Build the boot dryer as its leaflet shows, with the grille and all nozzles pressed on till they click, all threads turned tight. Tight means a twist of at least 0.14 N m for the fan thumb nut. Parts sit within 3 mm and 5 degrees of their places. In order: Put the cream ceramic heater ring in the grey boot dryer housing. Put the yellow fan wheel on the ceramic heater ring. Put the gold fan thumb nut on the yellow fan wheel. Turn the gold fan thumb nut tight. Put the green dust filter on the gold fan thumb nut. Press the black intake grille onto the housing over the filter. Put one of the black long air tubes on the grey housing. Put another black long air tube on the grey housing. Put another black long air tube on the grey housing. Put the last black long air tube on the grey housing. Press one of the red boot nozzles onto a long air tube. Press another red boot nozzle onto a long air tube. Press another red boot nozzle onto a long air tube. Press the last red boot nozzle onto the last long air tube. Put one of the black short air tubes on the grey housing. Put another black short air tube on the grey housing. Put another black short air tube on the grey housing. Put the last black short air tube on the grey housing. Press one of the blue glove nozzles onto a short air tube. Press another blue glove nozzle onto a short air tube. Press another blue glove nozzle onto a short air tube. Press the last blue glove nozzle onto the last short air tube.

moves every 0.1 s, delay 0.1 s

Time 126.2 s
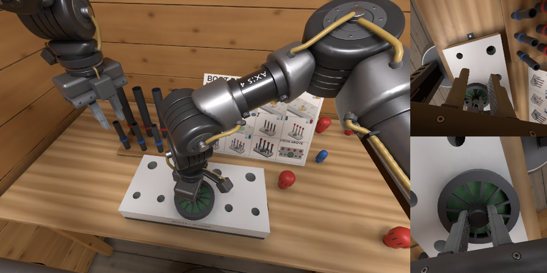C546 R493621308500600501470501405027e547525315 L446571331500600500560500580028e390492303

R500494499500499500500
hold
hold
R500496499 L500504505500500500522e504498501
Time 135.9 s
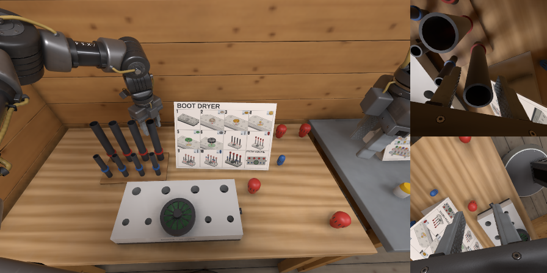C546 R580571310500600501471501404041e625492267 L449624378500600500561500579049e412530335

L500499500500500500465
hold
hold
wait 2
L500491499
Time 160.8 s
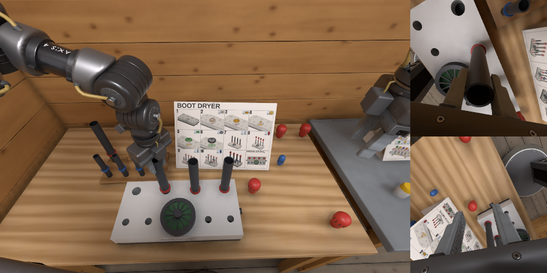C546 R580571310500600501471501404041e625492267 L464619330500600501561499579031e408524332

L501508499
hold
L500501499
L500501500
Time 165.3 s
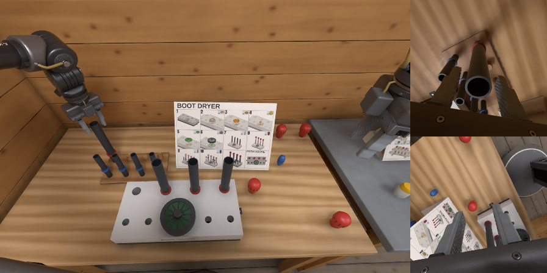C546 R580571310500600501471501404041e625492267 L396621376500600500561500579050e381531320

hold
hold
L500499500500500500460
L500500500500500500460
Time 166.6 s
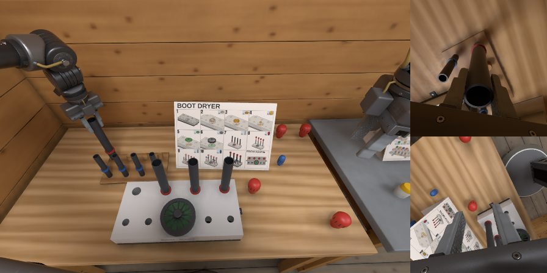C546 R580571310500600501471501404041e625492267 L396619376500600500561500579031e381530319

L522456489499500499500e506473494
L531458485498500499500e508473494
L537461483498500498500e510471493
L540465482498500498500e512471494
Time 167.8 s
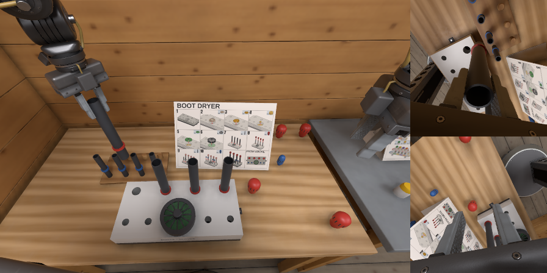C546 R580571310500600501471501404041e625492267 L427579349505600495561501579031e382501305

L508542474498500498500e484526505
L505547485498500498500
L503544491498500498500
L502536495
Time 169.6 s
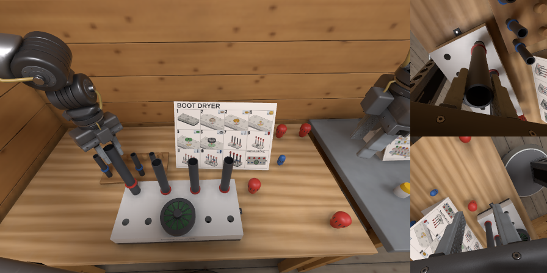C546 R580570310500600501471501404041e625491267 L432610334510599490561502579031e375520311

L500500499502500503500
L505500495504500505500
L508501492506501506500
L510502491506501506500
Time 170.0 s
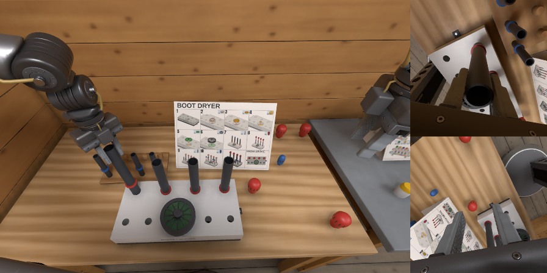C546 R580570310500600501471501404041e625491267 L432610333508599493561501579031e376519311

L509504491505500505500
L508506493503500504500
L504513495e511500509
L502520498e507509510
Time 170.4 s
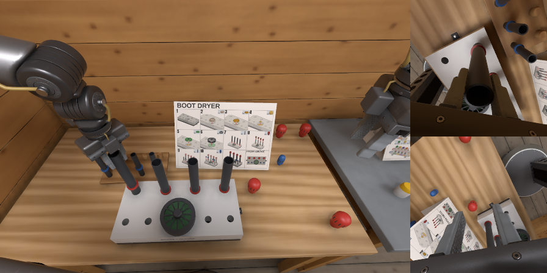C546 R580570310500600501471501404041e625491267 L435612330500600500561500579031e382517315

L500522499e501520509
L500520499e497524508
L500514499e497518505
L500509499e499511503
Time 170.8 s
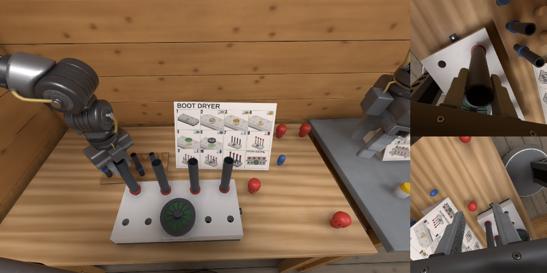C546 R580571310500600501471501404041e625492267 L436620330499600501561500579031e383523319

hold
hold
L500501500
hold
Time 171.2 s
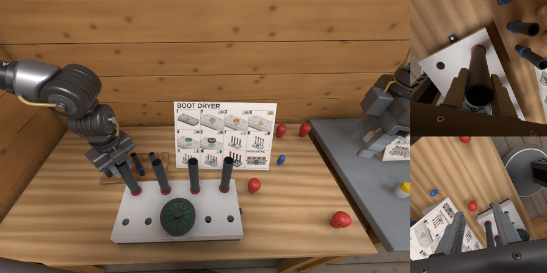C546 R580571310500600501471501404041e625492267 L436622330499600501561500579031e383526320

hold
R503507499500500500528 L500501499500500500513
R508516499 L500500499
R514527498500501500500 L500493500
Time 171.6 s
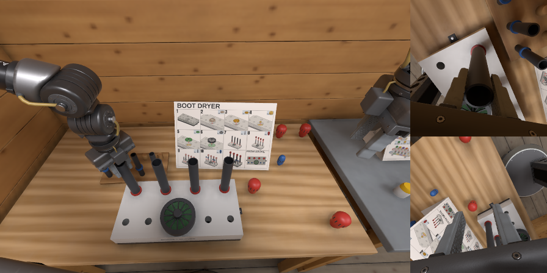C546 R580571310500600501471501404041e625492267 L436622330499600501561500579032e383526320

R518535497500502500500 L501483501
R522544496 L501473500
R525548495500502500500e520530503 L501466499
R526551495e520531502 L503458499
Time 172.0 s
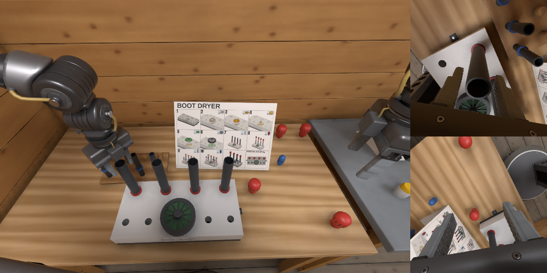C546 R587585309500600501469501405069e632501269 L436616330499600501561500579044e382522318

R526552495500502500500e520533501 L506453500
R526553495500502500500 L511450501
R527552496500502500500 L514451501e510467487
R527552496500502500500e520542497 L516451501e514462484
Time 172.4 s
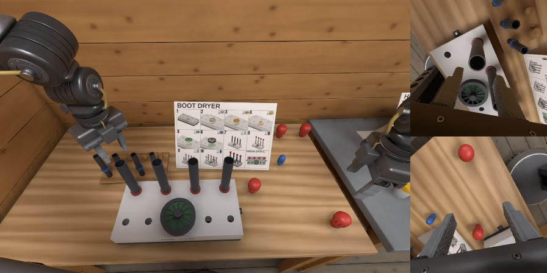C546 R597606307500600500467500406069e640515270 L438598330500600501561500579044e383511312

R526552496501502500500e519545495 L515454501e516461482
R526552495501502500500e518547492 L513460501e514469484
R526552495e515545491 L511465501e511478488
R523549496500502500500e512542491 L508473501e508485492
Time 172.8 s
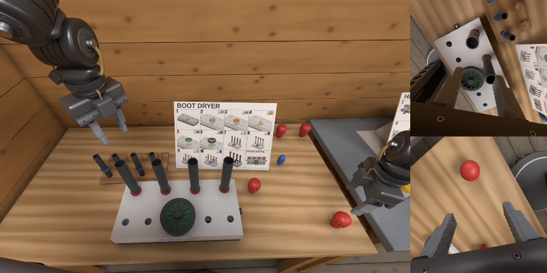C546 R608628305500600500464500407069e647532268 L444580330499600501561500579044e388496306

R520545497e509537492 L506480501e506489494
R515537498501502499500e505528494 L503490501e503494497
R511529499e503523496
R505519500e501516499
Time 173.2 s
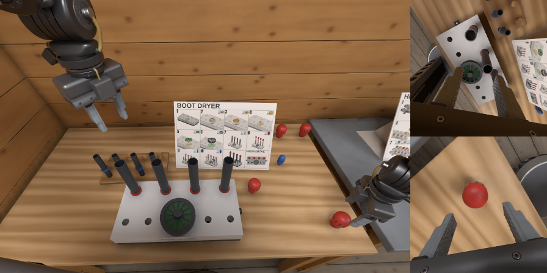C546 R616646304500600499462499407069e651547264 L447571330499600501561500579044e391491303

R501514500e501512499
R500507500e500505500
Re501504499
hold
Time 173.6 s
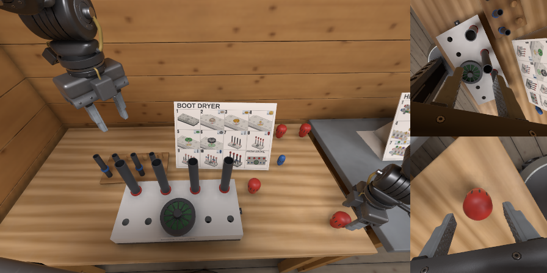C546 R618653304500600500462500408069e652552264 L447571330499600500561500579044e391491303

hold
hold
R499514501
R499528502499500501500
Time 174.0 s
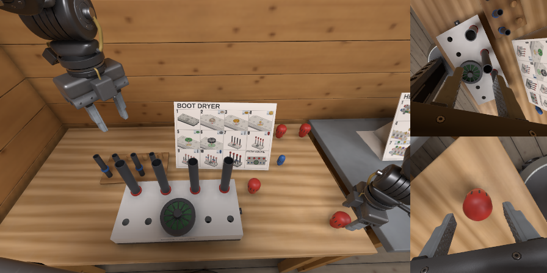C546 R618653304500600500462500408069e652553264 L447571330499600501561500579044e391491303

R500535501
R501530501
R500520500
R500509500
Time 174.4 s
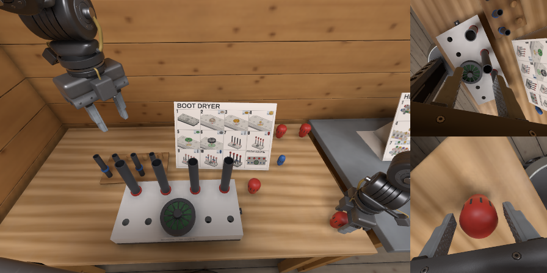C546 R617665304499600499462499408069e650559267 L447571330499600501561500579044e391491303

R499503500
hold
hold
R500500500500500500460 L500500500
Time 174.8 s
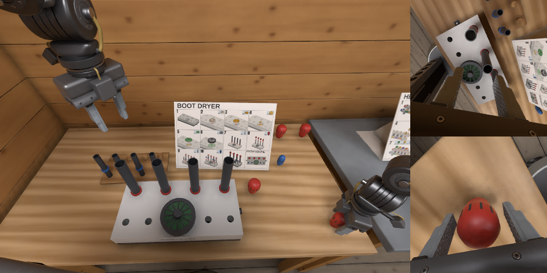C546 R617667304499600499462499408069e650561268 L447571330499600501561500579044e391491303

R500499500500500500460
R500499500500500500460
R500499500501500500460
R500500500500500500460
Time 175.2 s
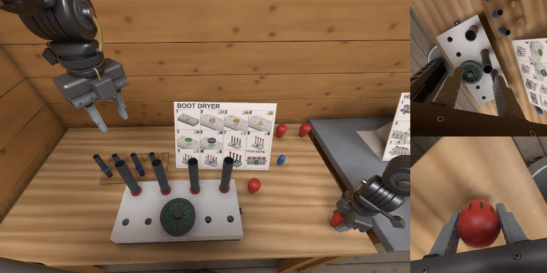C546 R617667304499600499462499408047e650561268 L447571330499600501561500579044e391491303

R500500500500500500490
R500500500500500500490
R500500500500500500490
hold
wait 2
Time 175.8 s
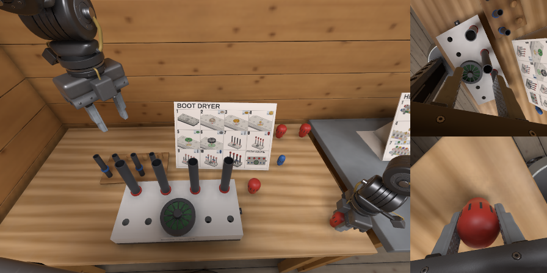C546 R617667304499600499462499408046e650561268 L447571330499600501561500579044e391491303

hold
R500492500
R498483500e502489498
R491473500e501482501
R482467499e498483505
R470464500e495483513
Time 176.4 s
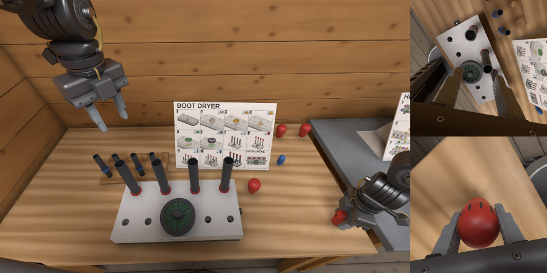C546 R617663304499600500462500408046e650557267 L447571330499600501561500579044e391491303

R461465501e489483520
R454466501e483483529
R451468501e478481534
R450471500e472480538
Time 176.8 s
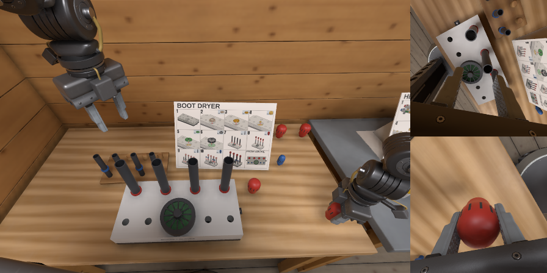C546 R604648304500600500462500408046e646550274 L447571330499600501561500579044e391491303

R449473500
R448473501
R448474502
R448474504e456475536
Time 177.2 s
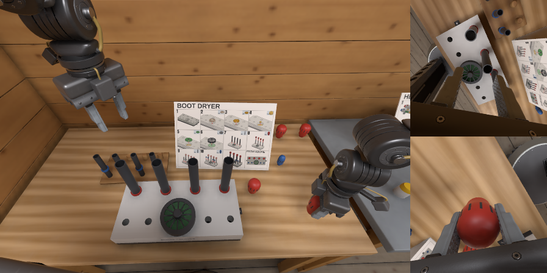C546 R581635305500600500462500408046e634542290 L447571330499600501561500579044e391491303

R448474505e451465532
R448474507e450464527
R449474508e452471522
R450474509e454477518
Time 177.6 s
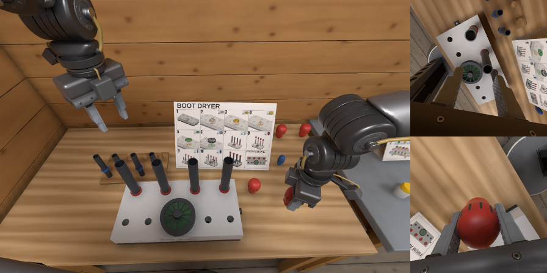C546 R560625307500600500462500408046e615529303 L447571330499600501561500579044e391491303

R451474511e455477514
R450474513500500501500e455477510
R450474514
R451474515
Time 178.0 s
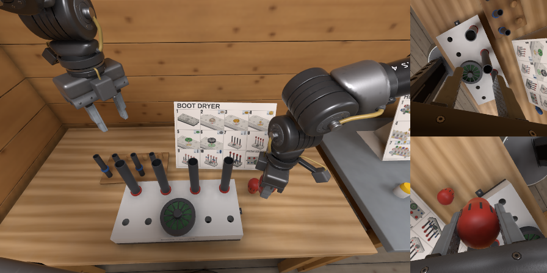C546 R540614312499600499462499408046e596520310 L447571330499600501561500579044e391491303

R452474517
R452475518
R452475519
R452477519
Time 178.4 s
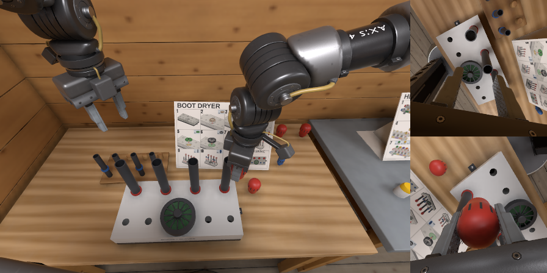C546 R520603319499600499462499408046e578513312 L447571330499600501561500579044e391491303

R451478520e452487495
R454484519e453491494
R458490517e457496494
R468501513
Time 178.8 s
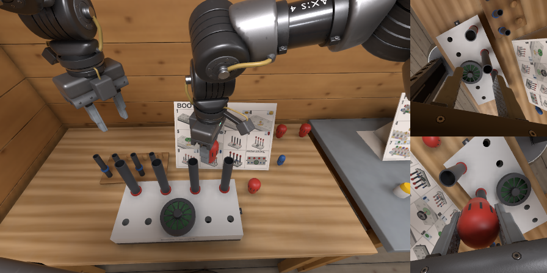C546 R501595327499600499462499408046e559508310 L447571330499600501561500579044e391491303

R479510509
R490514505
R497512502
hold
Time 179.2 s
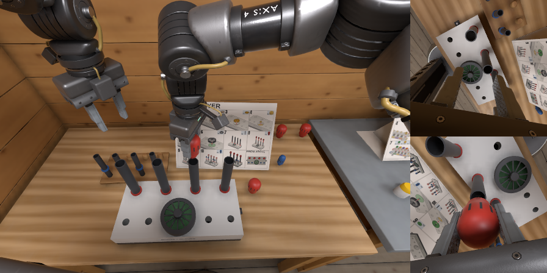C546 R491596331499600499462499408046e548511310 L447571330499600501561500579044e392491303

R501502499
hold
hold
hold
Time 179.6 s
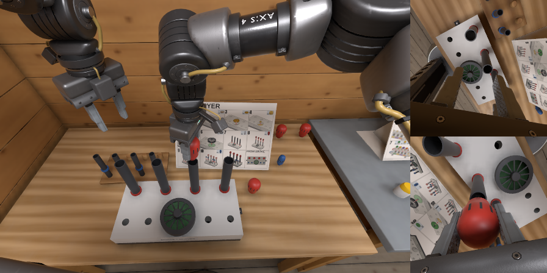C546 R491599331499600500462499408046e548512311 L447571330499600501561500579044e391491303

R501507500
R501514500
R501515499
R500511500
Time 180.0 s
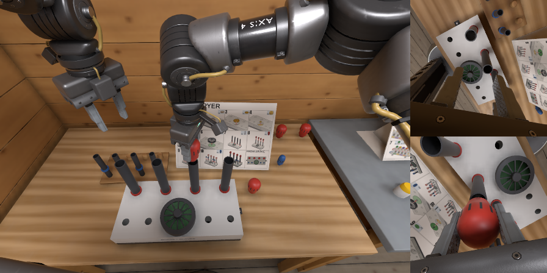C546 R491602331499600499462499408046e548514312 L447571330499600501561500579044e391491303

R500510500
R500510499
R500511499
R500512500
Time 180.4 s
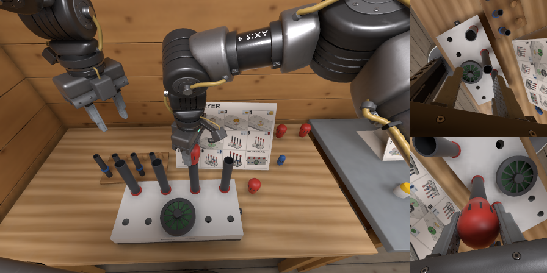C546 R491606331499600499462499408046e548517313 L447571330499600501561500579044e391491303

R500512501
R500513500
R500512500
hold
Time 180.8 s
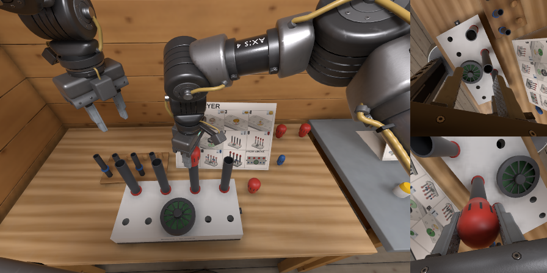C546 R491608331499600500462499408046e547519314 L447571330499600501561500579044e391491304

hold
R500502500
R500495500
R500494500
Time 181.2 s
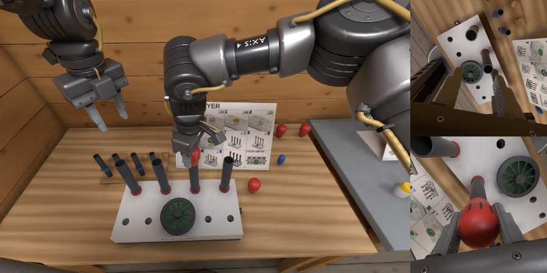C546 R491608331499600500462500408046e548519314 L447571330499600501561500579044e391491303

hold
hold
hold
R500499500
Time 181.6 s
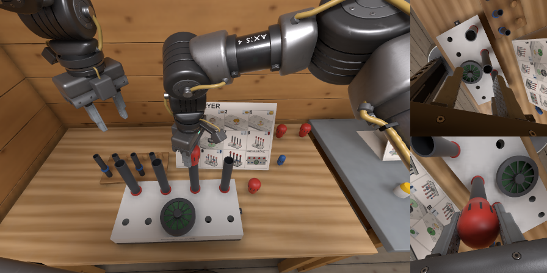C546 R491607331499600500462499408046e548518313 L447571330499600501561500579044e391491303

hold
hold
R500502500
R501504499
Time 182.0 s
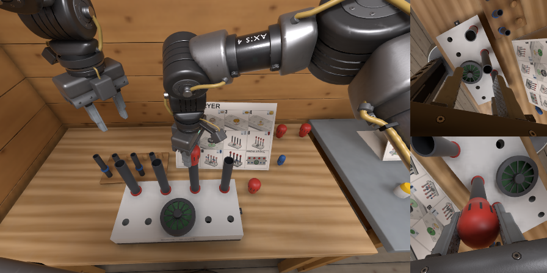C546 R491607331499600499462499408046e548518313 L447571330499600501561500579044e391491303

R501504499
R500503500500500500514
hold
hold
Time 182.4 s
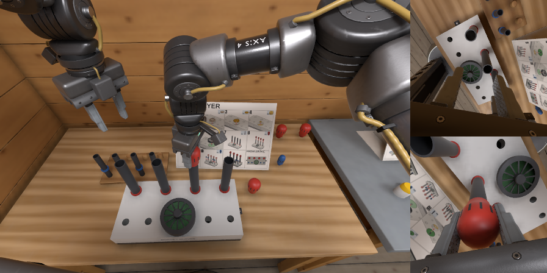C546 R491608331499600500462499408049e548519314 L447571330499600501561500579044e391491303

hold
R500499499
R501491500e502491497
R501481500e502484494
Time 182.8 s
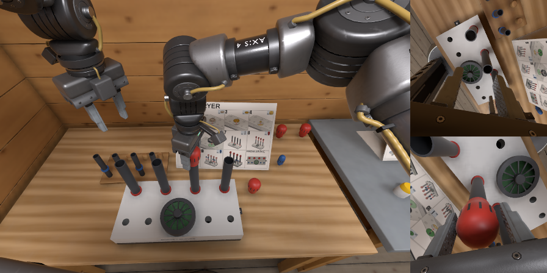C546 R491608331499600500462499408060e548519314 L447571330499600501561500579044e391491303

R500469500
R503464498
R517473495
R533489490
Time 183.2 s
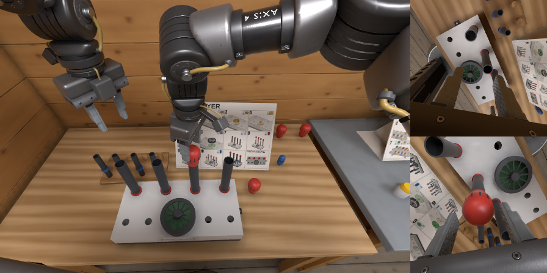C546 R492596330499600500462499408060e549512311 L447571330499600501561500579044e391491303

R546506488
R550517487500500500508e549506505
R550524486e547509504
R548525487
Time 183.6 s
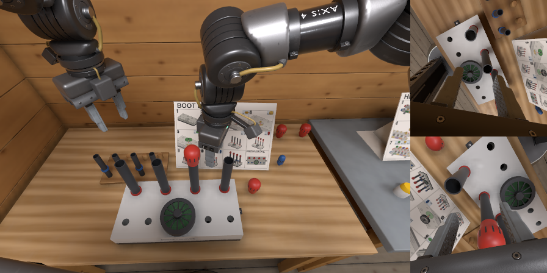C546 R509599325499600500462500408067e565510311 L447571330499600501561500579044e391491303

R546526497
R544527509
R543530518
R540533521
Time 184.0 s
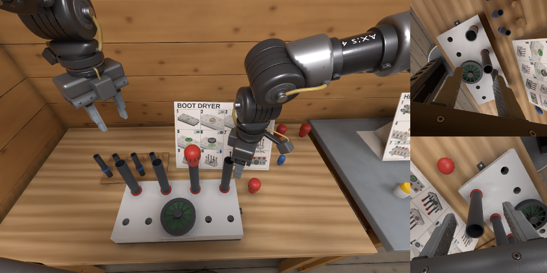C546 R526609325499600500462500408068e583517313 L447571330500600501561500579044e391491303

R536537521
R532541519e518526503
R527544515
R522547513
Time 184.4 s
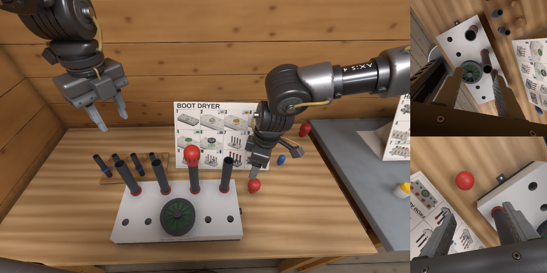C546 R542626333499600499462499408068e593528313 L447571330499600501561500579044e391491303

R516547509
R511544506
R505537503
R502529501
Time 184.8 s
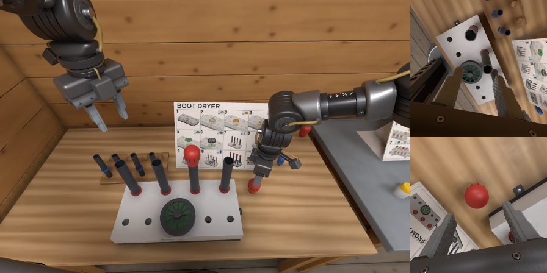C546 R549645337499600499462499408068e596542315 L447571330499600501561500579044e391491303

R500520500
R500513500e494506502
R500506500e496501502 Le499501499
Re497500501
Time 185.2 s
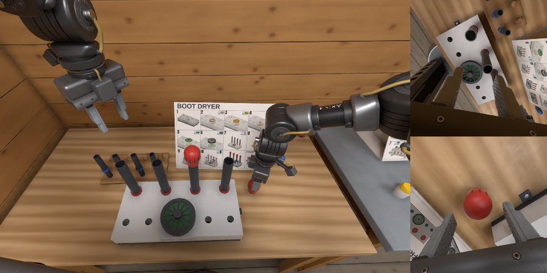C546 R549653337499600500462499408068e596549316 L447572330499600501561500579044e391492303

R500501499
hold
hold
R500500500500500499500
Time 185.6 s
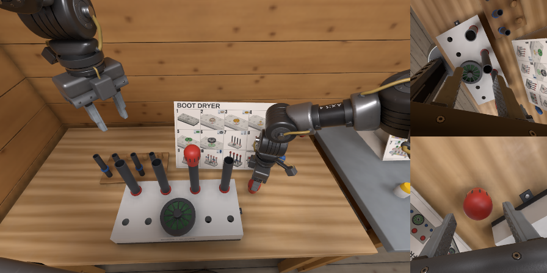C546 R549652337499600500462500408068e595548316 L447571330499600501561500579044e391491303

R500502500
R500514501
R500528501
R501534501
